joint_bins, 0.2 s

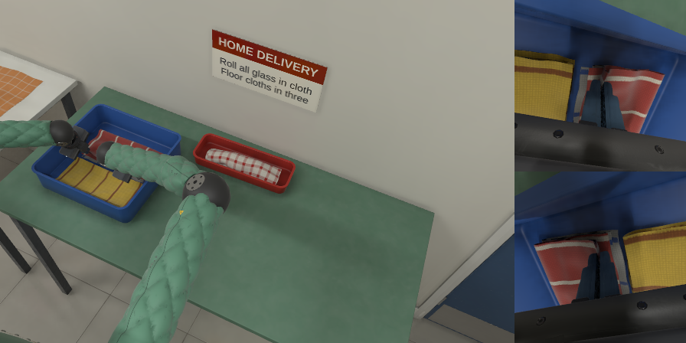R joints 96 -6 -118 79 73 -67 1, 815 279 891, 45 -8 -89, -90 -7 -44, 2. L joints 90 69 -109 104 59 -57 -37, 798 522 891, 43 13 -89, 90 6 44, 2. Torso joints 712. Camera 115 -472 2140, 58 24 -78, 47 -88 8

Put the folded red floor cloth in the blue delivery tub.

128 128 128 130 128 127 129 31 128 129 128 130 128 127 129 33 128
